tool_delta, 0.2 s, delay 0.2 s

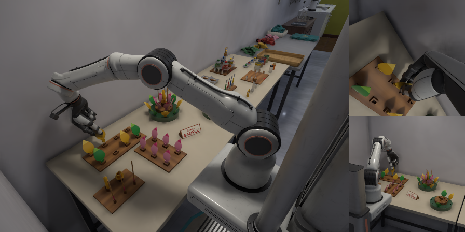R -375 602 732, 60 80 4, -71 51 48, 0, tips 22 57 177, 34 77 178, 9 75 179, -14 58 85, -30 57 77. Base. Camera 698, 0 57 82, 100 1 0

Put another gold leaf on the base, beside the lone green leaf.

R453439480505508513500t501513496i499495498m499492497r500501495l500501497
